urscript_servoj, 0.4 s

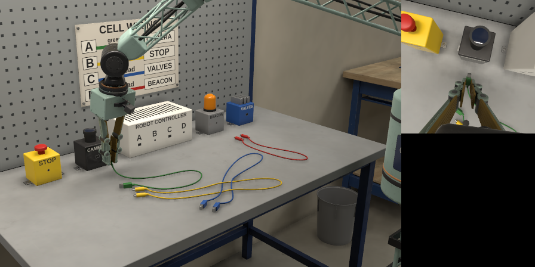R joints 40 67 63 -10 44 52, 803 -705 70, 1 -17 -99, -100 -9 0, 14. Torso joints 280. Base. Camera 1589 652 711, -62 -71 -34, -75 66 0
servoj([0.7000, 1.1715, 1.0942, -0.1780, 0.7654, 0.9046])
rq_move(235)
set_torso([0.280])
set_base([0.000, 0.000, 0.0000])

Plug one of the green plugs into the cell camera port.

servoj([0.6992, 1.1921, 1.0717, -0.2247, 0.7608, 1.0086])
rq_move(245)
set_base([0.000, 0.000, -0.0002])
